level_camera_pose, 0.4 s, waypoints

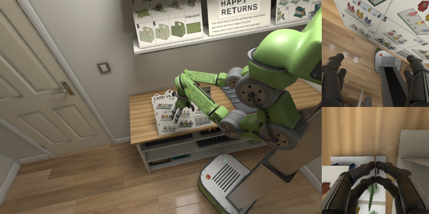R 157 851 887, 12 99 12, 24 9 -97, 0, tips 19 -6 146, 18 7 146, -18 7 146, -18 -6 146. L 71 714 598, 0 100 0, 80 0 60, 126, tips 18 74 147, 18 -74 147, -18 -74 147, -18 74 147. Base. Camera 932, -7 73 68, 100 10 0
R539713472512599512524509403000t500500500i500500500m500500500r500500500 L518678399500600500580500560126t500500500i500500500m500500500r500500500 B500500500

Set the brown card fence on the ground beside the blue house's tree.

R535717467511599512524509403001t500512494i500483491m500482491r500518491
